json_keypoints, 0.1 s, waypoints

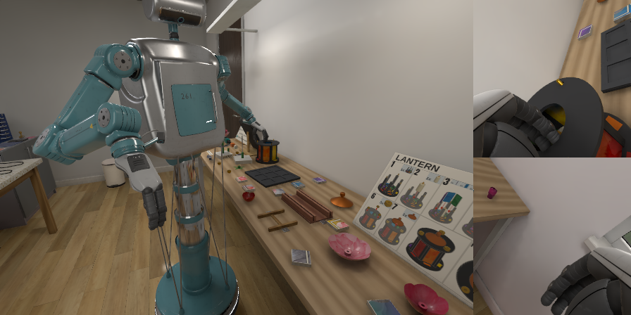R 400 -387 242, 0 0 -100, 97 -25 0, 30, tips 15 25 124, 21 69 125, 4 70 126. L -11 661 138, 2 2 -100, -97 -23 -3, 42, tips 16 -19 124, 21 -74 125, 5 -77 125. Base. Camera 792 -584 499, -60 74 -31, 78 63 -3
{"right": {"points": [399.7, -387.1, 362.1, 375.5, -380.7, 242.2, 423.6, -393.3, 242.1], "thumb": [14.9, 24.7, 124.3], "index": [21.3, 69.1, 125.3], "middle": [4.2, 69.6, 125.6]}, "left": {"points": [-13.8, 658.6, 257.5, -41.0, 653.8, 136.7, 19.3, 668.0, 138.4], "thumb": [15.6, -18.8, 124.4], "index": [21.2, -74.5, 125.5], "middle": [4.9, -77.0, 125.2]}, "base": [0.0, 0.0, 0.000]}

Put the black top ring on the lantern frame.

{"right": {"points": [400.1, -386.9, 362.2, 375.5, -380.7, 242.3, 423.7, -393.3, 242.1], "thumb": [14.8, 24.5, 124.4], "index": [21.3, 69.2, 125.3], "middle": [4.2, 69.6, 125.5]}, "left": {"points": [-14.4, 658.3, 256.5, -42.7, 653.3, 135.5, 20.9, 668.4, 137.7], "thumb": [15.6, -17.7, 124.4], "index": [21.3, -77.0, 125.5], "middle": [5.0, -79.4, 125.1]}}
